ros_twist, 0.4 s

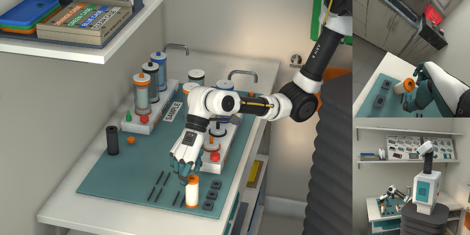R 498 -219 914, 2 1 -100, 86 51 2, 32, tips 16 15 108, 16 79 109, 7 44 74, -10 40 66, -21 39 60. Base. Camera 1228 858 1889, -46 -72 -51, -84 54 -1

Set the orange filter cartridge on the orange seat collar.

twist: {linear: {x: -0.001, y: 0.000, z: -0.023}, angular: {x: 0.00, y: 0.00, z: 0.00}}
gripper: {position: 0.032}
thumb: {thumb_x: 0.000, thumb_y: 0.000, thumb_z: 0.000}
index: {index_x: 0.000, index_y: 0.000, index_z: 0.000}
middle: {middle_x: 0.000, middle_y: 0.000, middle_z: 0.000}
ring: {ring_x: 0.000, ring_y: 0.000, ring_z: 0.000}
little: {little_x: 0.000, little_y: 0.000, little_z: 0.000}
cmd_vel: {linear: {x: 0.000, y: 0.000}, angular: {z: 0.000}}
